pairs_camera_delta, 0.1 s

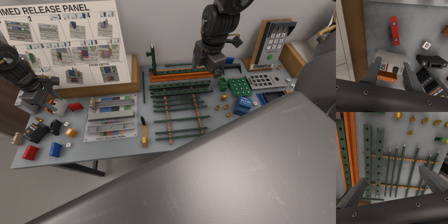R 133 -138 557, 0 49 87, 44 78 -43, 110. L -492 -37 637, 0 48 88, -6 87 -48, 44. Base. Camera 1390, 0 -48 -88

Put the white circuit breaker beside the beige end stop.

R: position x=+0 y=+0 z=+0 | L: position x=+0 y=-7 z=-13 rotation rx=+0.1 ry=+0.0 rz=+0.0 grip=-13
